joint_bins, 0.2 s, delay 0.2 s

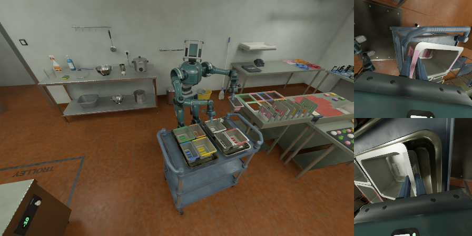R joints 64 24 -82 90 42 -82 -11, 543 -92 910, 41 -9 -91, -89 18 -42, 13. L joints 78 54 -71 109 76 -82 -61, 506 213 1078, 34 -15 -93, 85 -38 37, 13. Torso joints 472. Base. Camera 1259 -1013 1882, -63 43 -64, 54 84 3

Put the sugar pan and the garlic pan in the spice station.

131 130 130 133 131 123 128 0 128 128 128 128 128 128 128 1 128 128 128 128
